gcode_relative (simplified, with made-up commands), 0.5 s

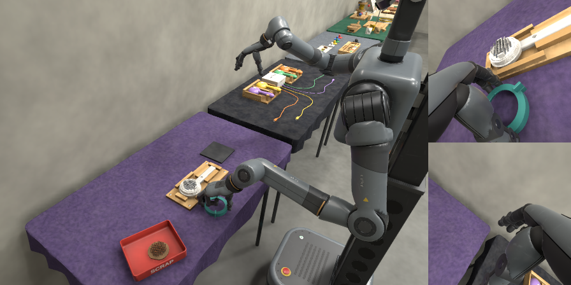R 572 -166 335, 0 0 -100, 100 0 0, 96, tips 17 -13 122, 29 106 123, 6 107 125, -18 107 121. L 415 358 32, 0 0 -100, -96 -29 0, 79, tips 17 1 124, 28 -95 125, 6 -95 125, -13 -40 62. Camera 55 984 825, 42 -70 -58, -85 -53 2

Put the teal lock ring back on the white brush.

T2 G91 G1 X-0.3 Y0.1 Z10.0 A0.0 B0.0 C0.0 S64.9
T2 M100 (ring) -0.1 0.0 -3.0
